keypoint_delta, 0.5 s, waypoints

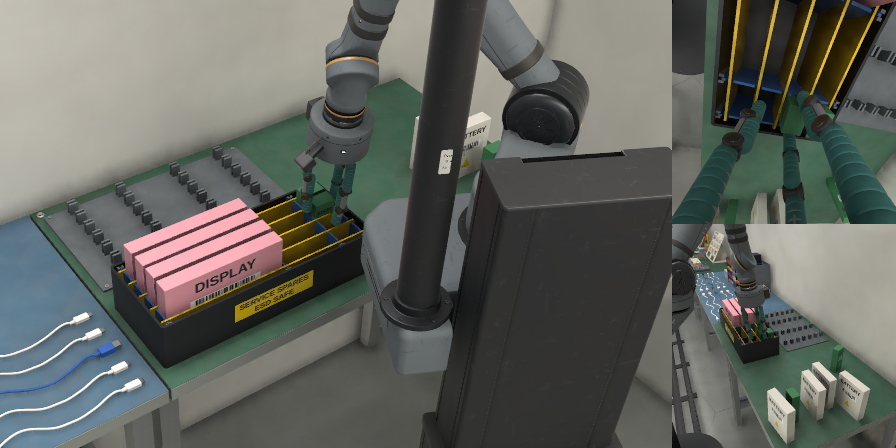R 46 1089 1352, -8 99 11, -99 -7 -11, 47. Base. Camera 1187, 4 64 77, 100 -6 0

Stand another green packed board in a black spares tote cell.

R501500500514501502484499499 B500500500
